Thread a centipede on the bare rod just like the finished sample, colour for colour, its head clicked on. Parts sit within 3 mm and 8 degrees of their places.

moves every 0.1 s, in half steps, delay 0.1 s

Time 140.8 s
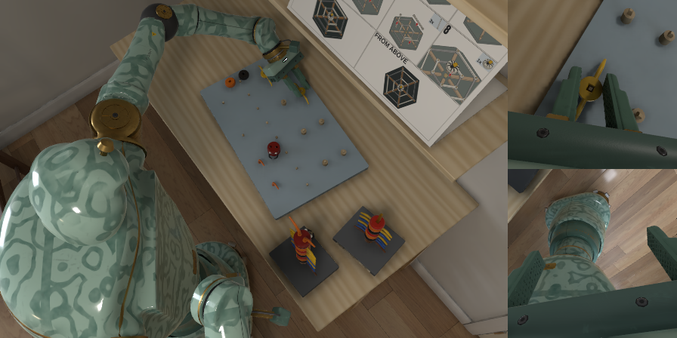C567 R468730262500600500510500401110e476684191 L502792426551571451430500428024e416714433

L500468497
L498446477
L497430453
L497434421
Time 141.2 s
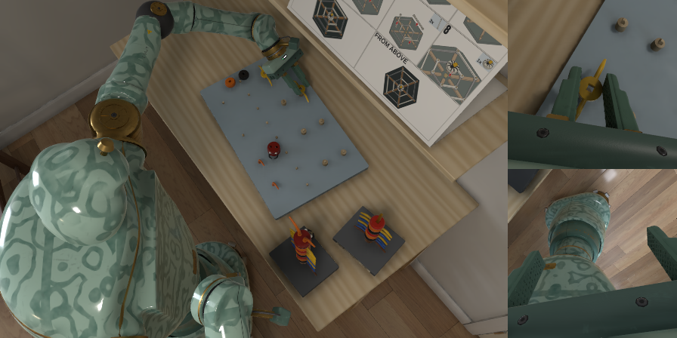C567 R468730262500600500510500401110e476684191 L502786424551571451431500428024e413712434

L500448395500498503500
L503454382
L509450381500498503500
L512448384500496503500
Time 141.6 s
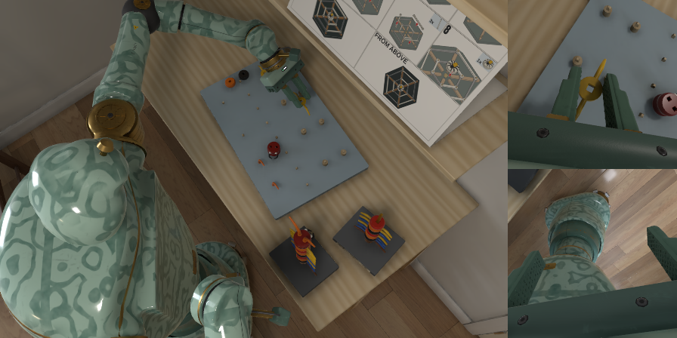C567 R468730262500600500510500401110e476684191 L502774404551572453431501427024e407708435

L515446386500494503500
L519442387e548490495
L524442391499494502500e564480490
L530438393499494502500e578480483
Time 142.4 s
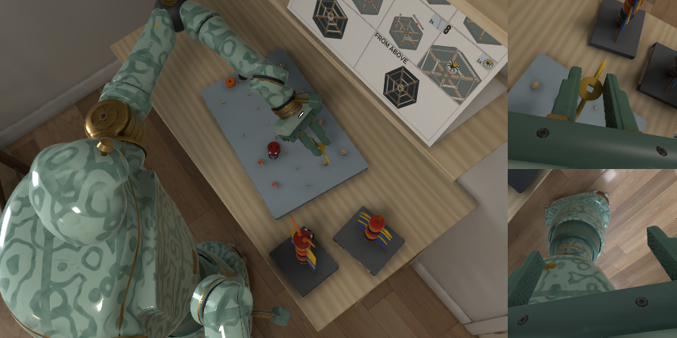C567 R468730262500600500510500401110e476684191 L514749357553574458438501422024e431702429

L551432405498490499500e596460439
L556436406498490499500e591454429
L560442407498490499500
L568454406498488496500
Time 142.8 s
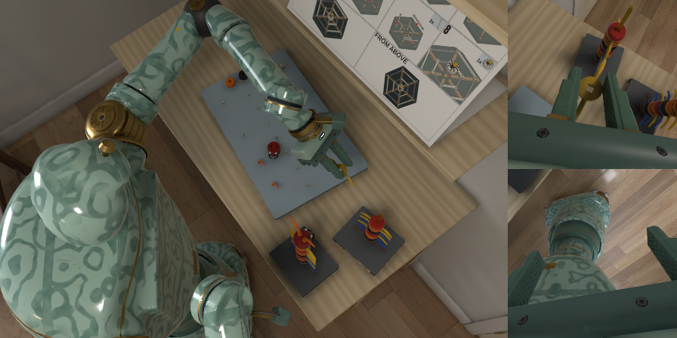C567 R468730262500600500510500401110e476684191 L525735337556573462444500417024e451694417

L576476410498486496500
L577504424497486495500
L572530443497488495500
L552536468
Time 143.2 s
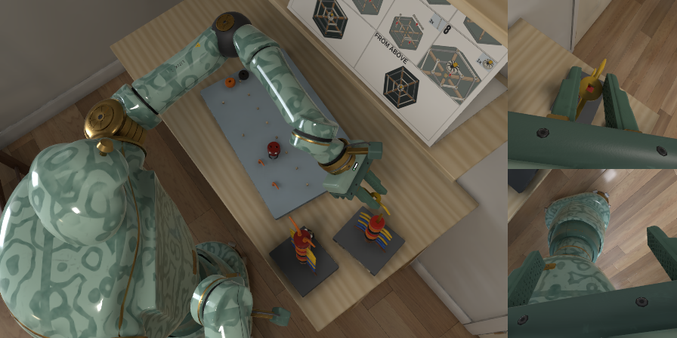C567 R468730262500600500510500401110e476684191 L541729318561572466451500413024e467690398

L530530486
L513516497
hold
hold
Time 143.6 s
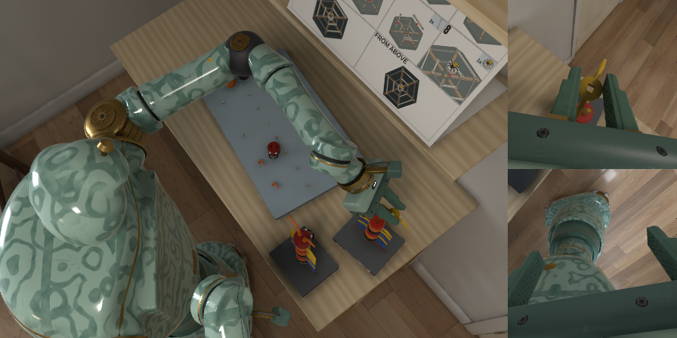C567 R468730262500600500510500401110e476684191 L549735313563571467454500411024e472694391

L499500502500498500500
hold
L493500502
L481502505
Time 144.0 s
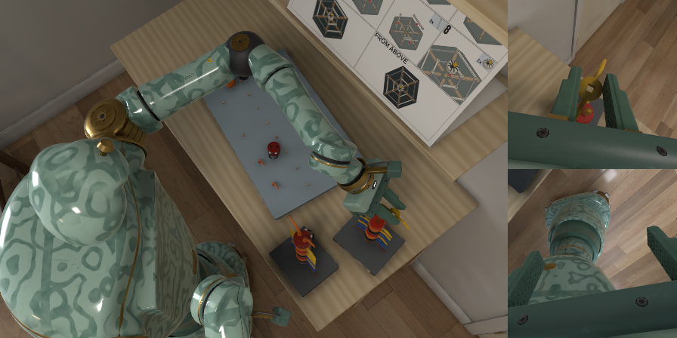C567 R468730262500600500510500401110e476684191 L549735313563570468455500411024e472694391

L474504507
L474506507
L481510505502502501500
L490514502
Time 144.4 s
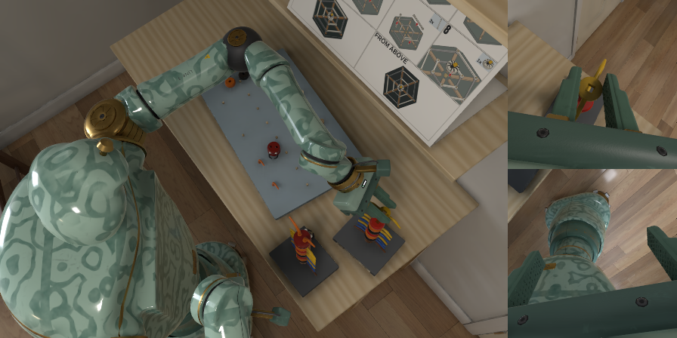C567 R468729262500600500510500401110e476684191 L544736315563570468454500411024e471694394

L497514500
L500514500
L500522500
L499534502
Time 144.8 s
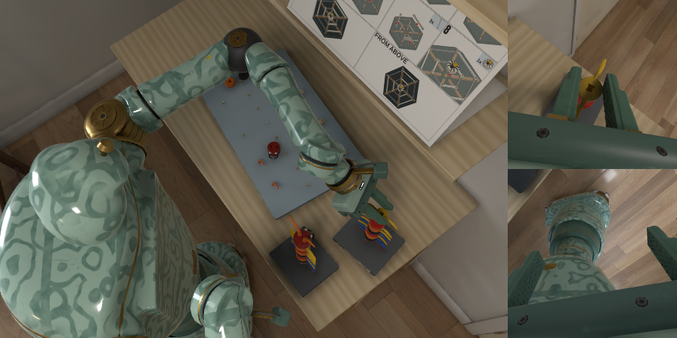C567 R468730262500600500510500401110e476684191 L543740315563571467454500411024e470696394

L499540502
L499544502e502522501
L499538502e503516497
L499528502
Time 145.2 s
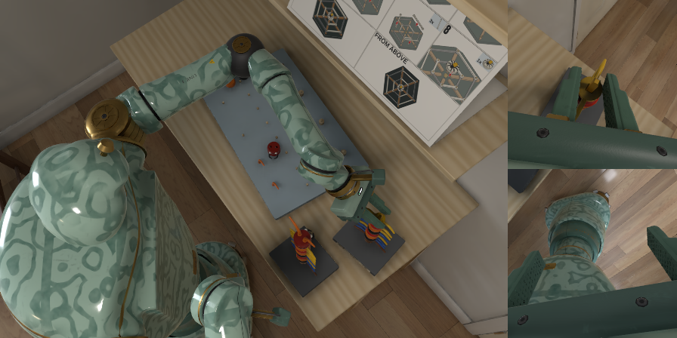C567 R468730262500600500510500401110e476684191 L543749315563571467454500411024e471700394

L499516502500498500511
hold
L500500500
hold
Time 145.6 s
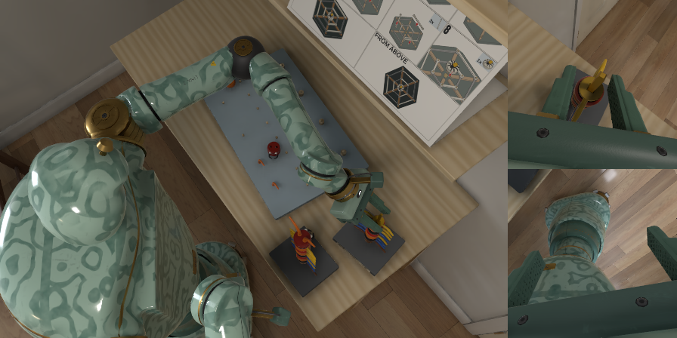C567 R468730262500600500510500401110e476684191 L543752315563571468455500411035e471702394

hold
hold
L488492506
L474482513500500500507
L454476532
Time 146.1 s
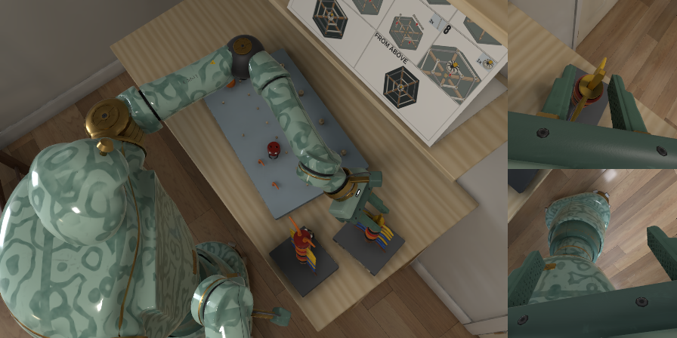C567 R468730262500600500510500401110e476684191 L542751316563571468455500411035e471702395

L436480554
L429498579
L429520594498500499500
L429532600500500497500e409518586
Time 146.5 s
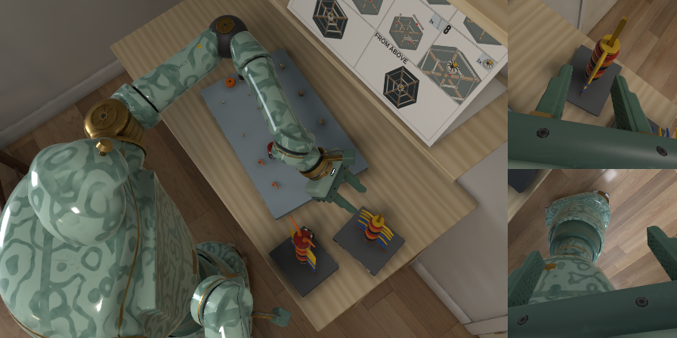C567 R468730262500600500510500401110e476684191 L529749329563570468455500411042e462700407

L429534600e399516583
L428534599498502499500e388516574
L429534600
L428532601
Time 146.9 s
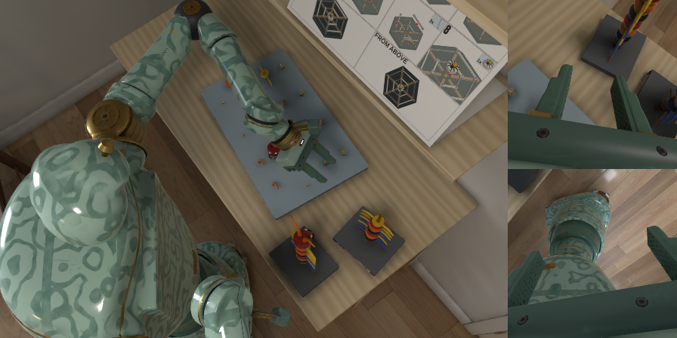C567 R468730262500600500510500401110e476684191 L514756350564569467454500411042e440704425

L427532600500502500500
L427532600502502501500
L427530600
L427528600
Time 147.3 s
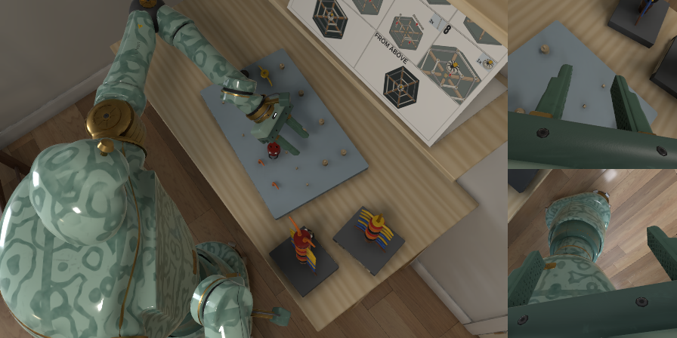C567 R468729262500600500510500401110e476684191 L498762371564569466453500412042e412707434

L427526600502498501500
L427526603502496501500
L427526603500494503500e392492474
L427526603500492503500e404496469
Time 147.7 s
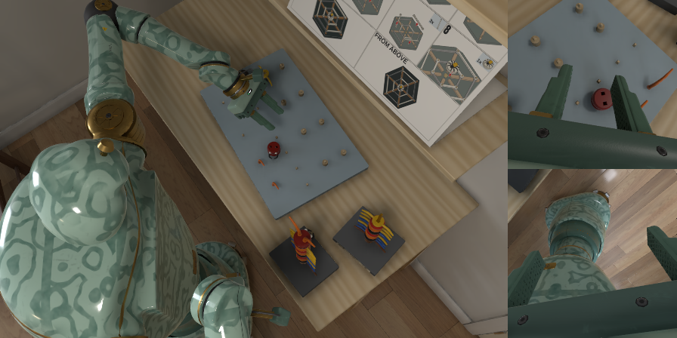C567 R468729262500600500510500401110e476684191 L482768393564570468455500411042e385706433

L430524603502492501500e414500466
L428526604502492501500e424510464
L428524601500492500500e432516463
L428524601501492498500e444522465
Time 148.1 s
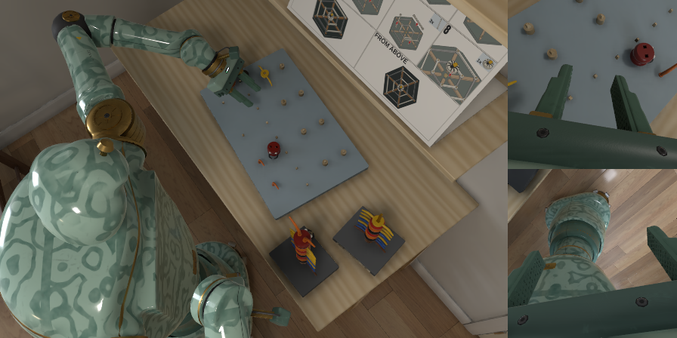C567 R468730262500600500510500401110e476684191 L466774415565571472461499408042e365707425

L428524601503492500500e456522469
L433524592502492501500e472524477
L443526580500494500500
L464528551500496500500
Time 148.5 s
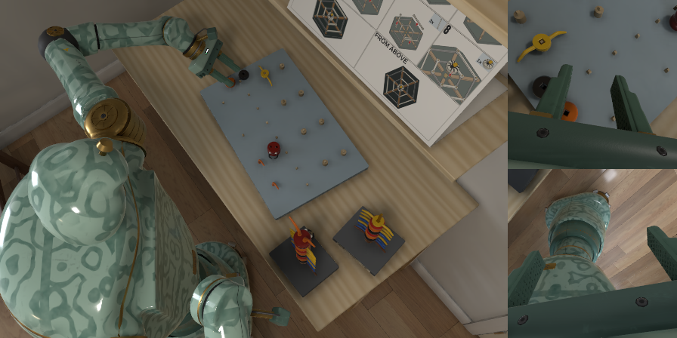C567 R468729262500600500510500401110e476684191 L451779435567571476466500406042e355712419

L483526525
L495516509
L499506502
hold
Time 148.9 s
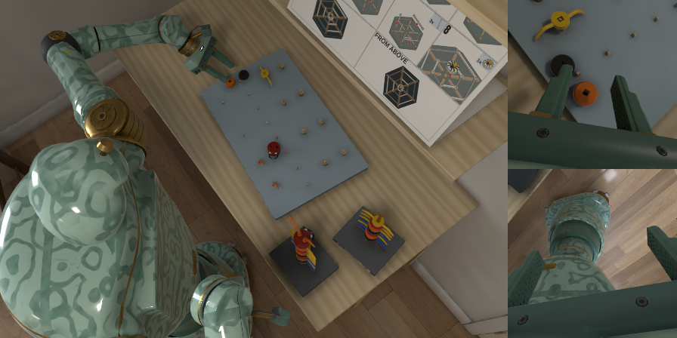C567 R468730262500600500510500401110e476684191 L448783440567570476467499406042e355715418

hold
L500510500
L501522498
L503536500
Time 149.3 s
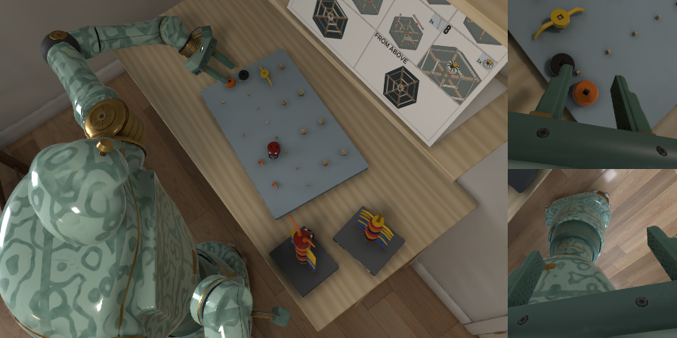C567 R468729262500600500510500401110e476684191 L448785440567571477467500406042e355715418

L503542500
L501536498
L498524499502498501500
L497512500
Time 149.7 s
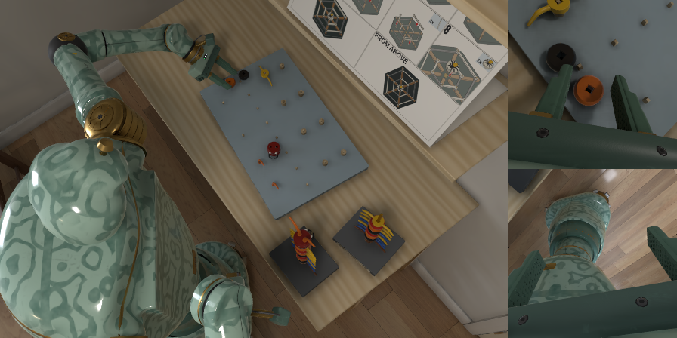C567 R468729262500600500510500401110e476684191 L448793440567571476467500406042e358719419

hold
hold
L500498500500500500482
hold
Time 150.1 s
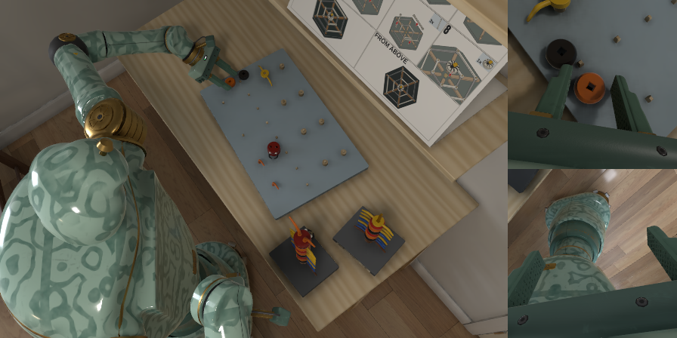C567 R468729262500600500510500401110e476684191 L448794440567571477468500405042e358719419

L500500500
hold
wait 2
L498484499500500500490
L501466496
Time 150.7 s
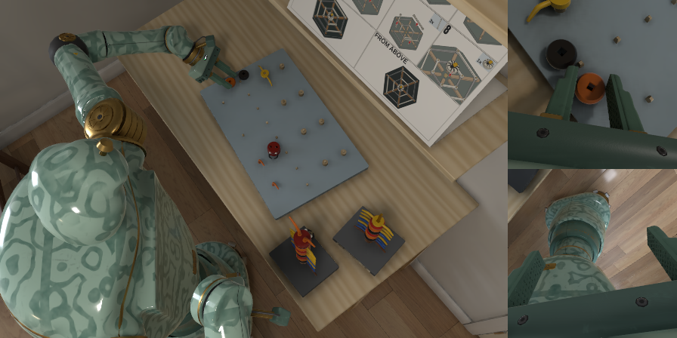C567 R468730262500600500510500401110e476684191 L448794440567571477468500405031e358719419

L515446479
L531432458500502500500e493470499
L553438432500506500500
L567452410498508499500
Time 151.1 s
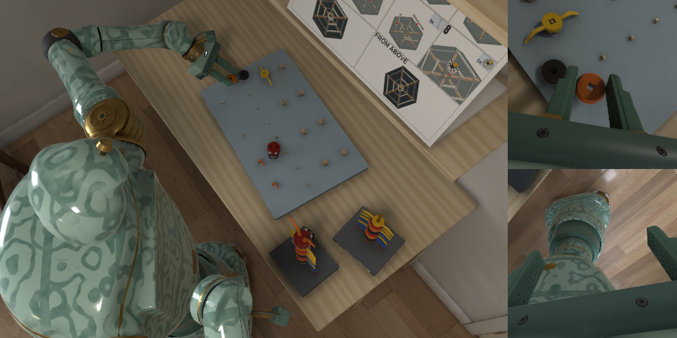C567 R468729262500600500510500401110e476684191 L452783436566571477467500405031e356713419

L576460400498508499500
L576458400498508499500e553474533
L573456400498508499500e559482532
L572454401498508499500e569488533
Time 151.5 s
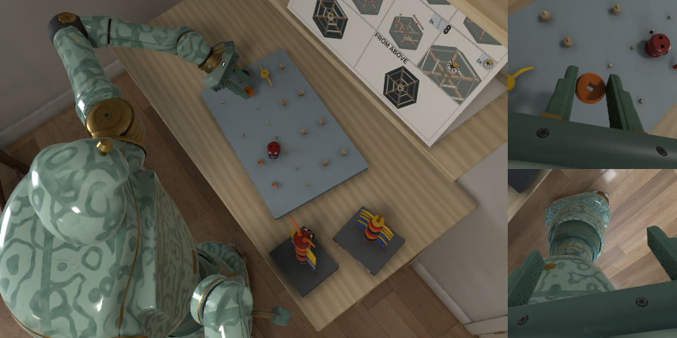C567 R468730262500600500510500401110e476684191 L467774416565571473462500407031e365706425

L572452401498508499500e574496532
L571450400498506499500e585506528
L569446402498506499500
L568442403500506500500
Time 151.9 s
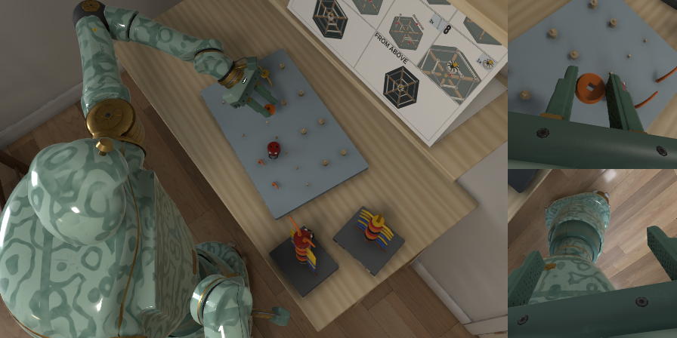C567 R468730262500600500510500401110e476684191 L483764395564570470457500410031e381705432

L566440406500504500500
L564438408500504500500
L562432408500504500500
L560430410500504500500e625476483
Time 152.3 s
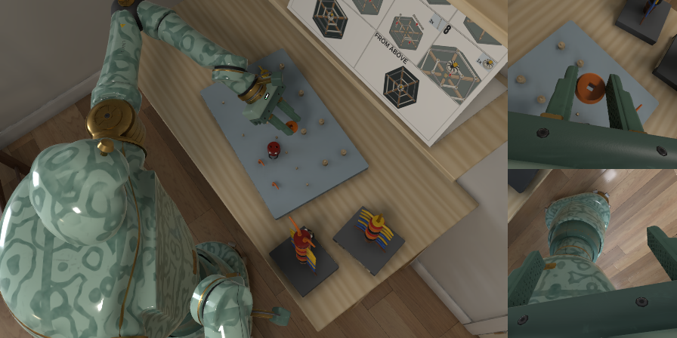C567 R468729262500600500510500401110e476684191 L498751375563570467454500411031e404706435

L562432408502502501500
L564436408
L567446405
L571454403500500500500
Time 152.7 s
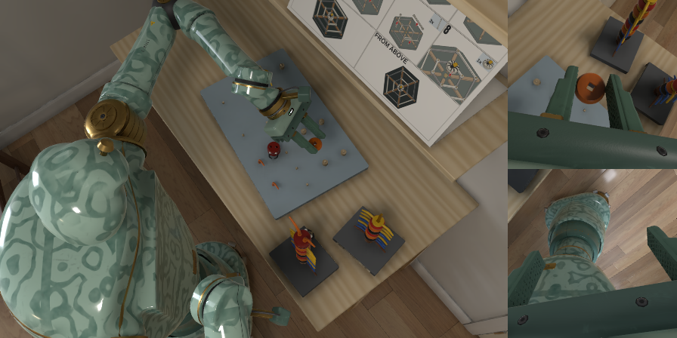C567 R468730262500600500510500401110e476684191 L512737355562571467452501412031e431700429

L575466401500498500500
L578476401498496499500
L581490401498494499500e592484409
L581502403498494499500e582488402
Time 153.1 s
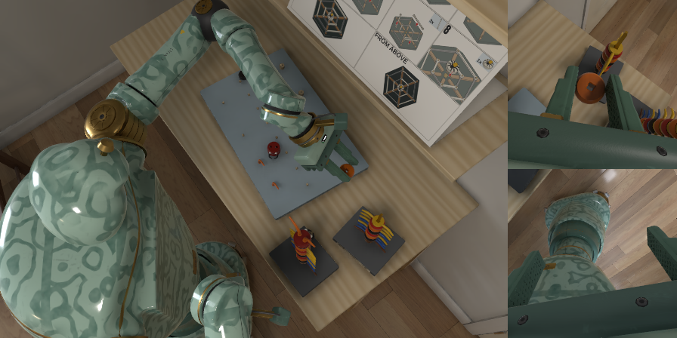C567 R468730262500600500510500401110e476684191 L528729334562572468454500411031e456695413

L577512411498494496500
L569520425498494496500
L551524453
L530524478
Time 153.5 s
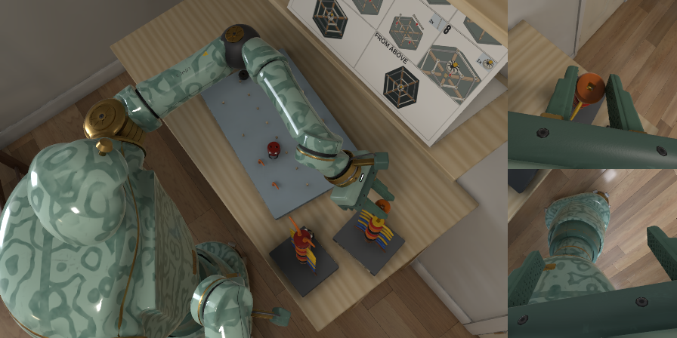C567 R468730262500600500510500401110e476683191 L544731314564571470458500409031e471694393

L512516494
hold
hold
hold
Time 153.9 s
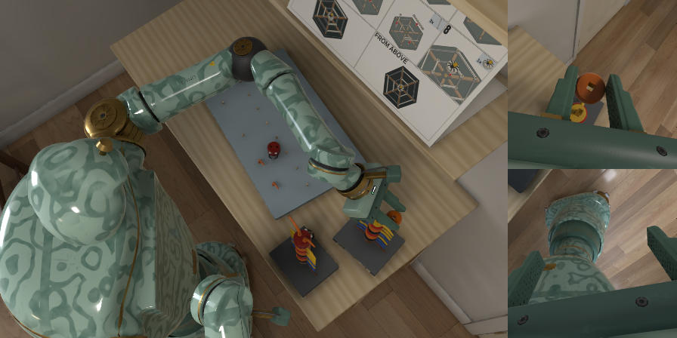C567 R468729262500600500510500401110e476683191 L548735311564570470458500409031e473696389

hold
hold
hold
L500500503
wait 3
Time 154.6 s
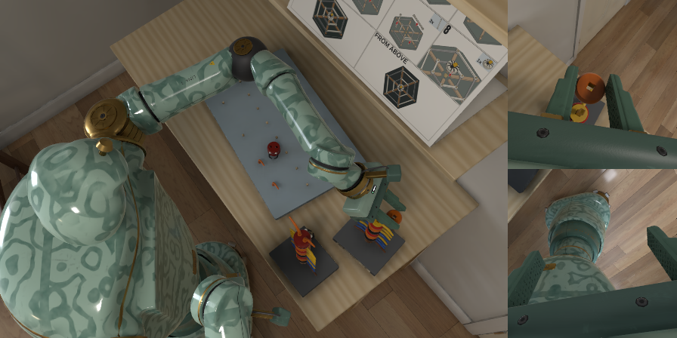C567 R468730262500600500510500401110e476684191 L548735312564571470458500409031e473696389

L488498506
L476498514
L473498517
L476500514
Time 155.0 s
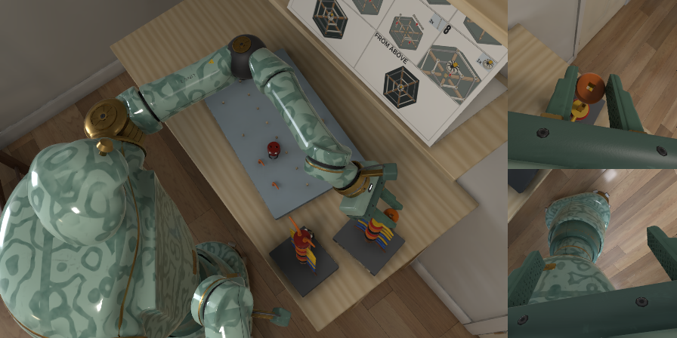C567 R468730262500600500510500401110e476684191 L546735313565570470458500409031e472696391

L487506507500498503500
L496512502
L500514500
L499516502
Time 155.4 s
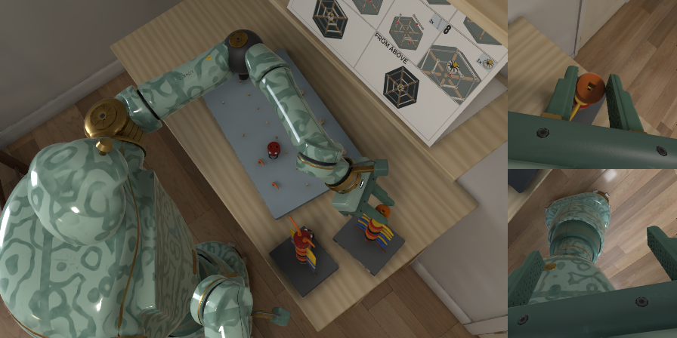C567 R468730262500600500510500401110e476684191 L543736315564571471459500409031e471697394

L499524502
L500534500
L500540500
L500540500
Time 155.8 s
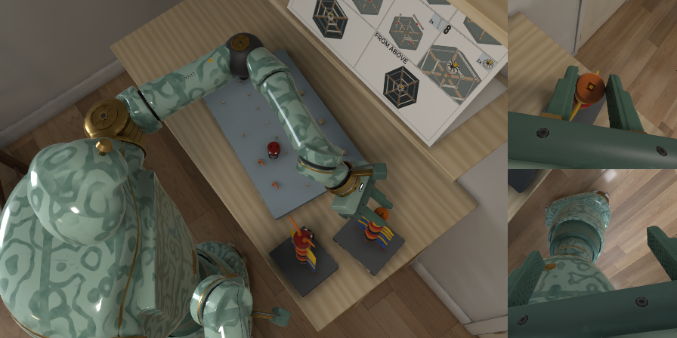C567 R468730262500600500510500401110e476684191 L543741315564571471458500409031e471700394

L499530502
L499520502501500498512
hold
L500504500
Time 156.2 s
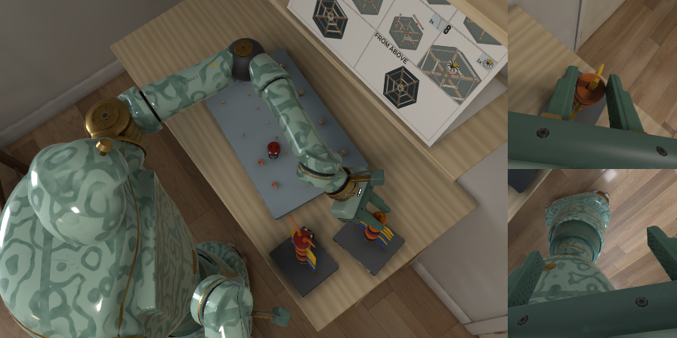C567 R468730262500600500510500401110e476684191 L543748315564571471458500409037e471704394

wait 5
L498498499
hold
hold
hold
L488490506
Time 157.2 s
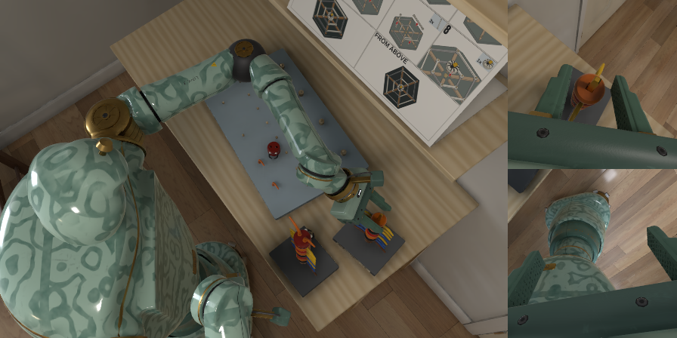C567 R468730262500600500510500401110e476684191 L543748315564571471458500409043e471704394

L473484514
L454482540
L443486564
L444504591500506500500e434498585
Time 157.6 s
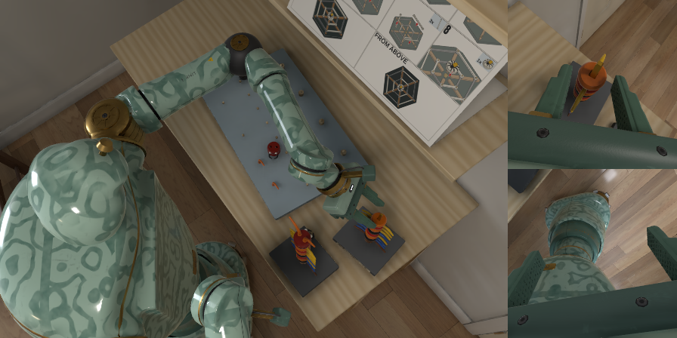C567 R468730262500600500510500401110e476684191 L538746318564571471458500409043e468702399

L451526607500512500493e416510594
L452536616499512502500e403518591
L452538616500512503500e395518582
L451534615502512501500e393512568
